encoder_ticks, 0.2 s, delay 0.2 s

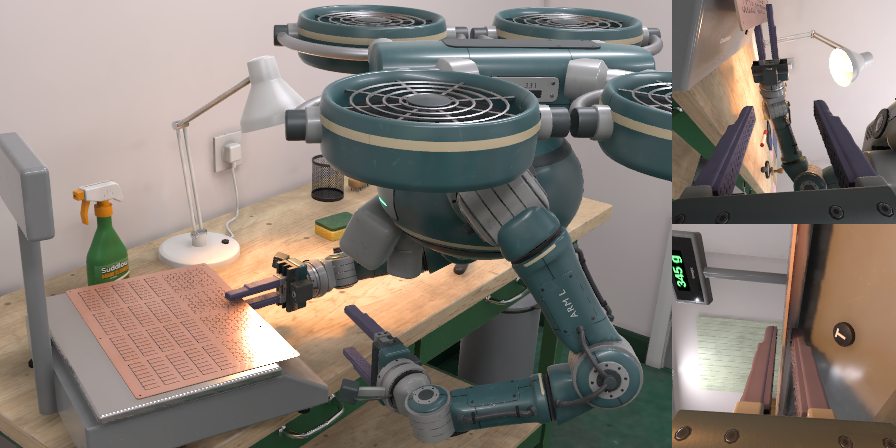R joints -21 8 8 96 -62 43 -21, 354 -143 956, 83 55 2, 1 2 -100, 14. L joints -40 18 -4 117 111 -60 163, 177 22 986, 35 -94 0, 0 0 100, 60. Torso joints 639. Camera 322 1207 1648, -9 -92 -38, -100 9 3
1806,2143,2141,3141,1342,2539,1806,14,1595,2254,2008,3376,3309,1371,3901,60,639

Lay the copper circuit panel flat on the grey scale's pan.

1757,2150,2175,3162,1371,2573,1790,14,1594,2254,2008,3376,3309,1371,3900,60,639
